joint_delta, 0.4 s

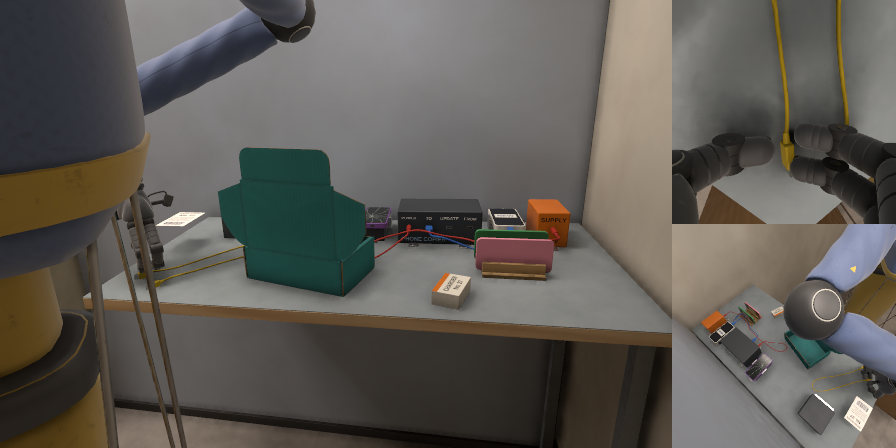R joints 79 34 -114 113 -71 -12 -25, 535 -154 16, -17 -6 -98, -96 -23 17, 14, tips 0 -19 159, 15 18 160, -15 16 159. Torso joints 847. Base. Camera -478 -249 400, 90 -31 -31, -34 -94 -5

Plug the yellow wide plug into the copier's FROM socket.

R495501497501502493500502t500500500i500501500m500503502
